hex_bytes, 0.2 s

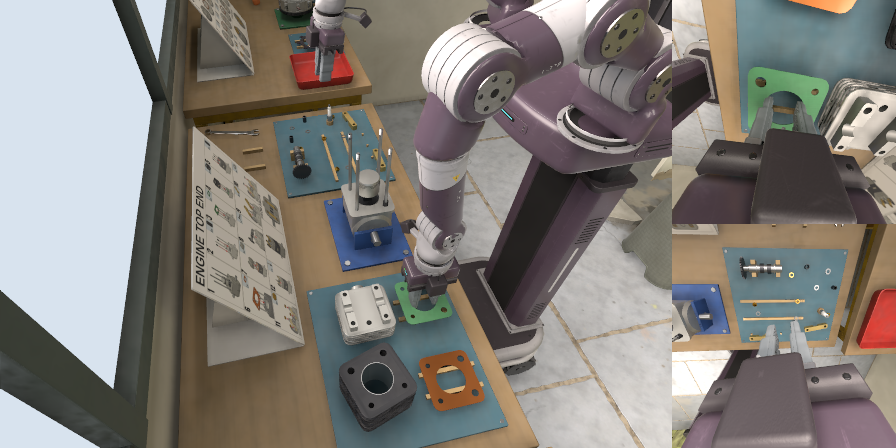R -44 533 971, -13 99 2, -39 -7 92, 20. L 162 748 457, 0 100 0, -98 0 -21, 31. Base. Camera 787, -2 75 66, 100 2 0

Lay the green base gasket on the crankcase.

9028CB91175F936871C9B7E580366E7FD8017E49F8800800800
